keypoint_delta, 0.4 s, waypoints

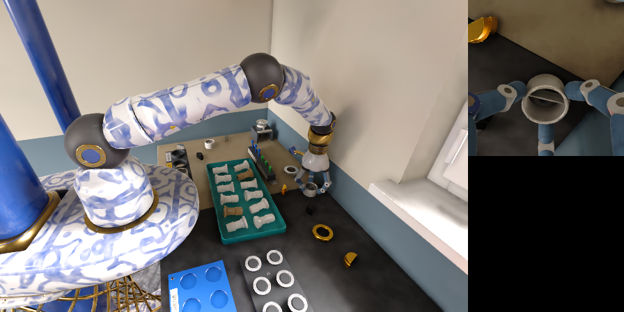R 262 543 658, 1 100 1, 96 -1 26, 46, tips 0 -31 146, 26 15 146, -27 16 147. Base. Camera 1354, -1 53 85, 100 3 0

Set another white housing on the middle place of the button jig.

R500500500518500505482501495t500517494i479488491m522486491 B500500500
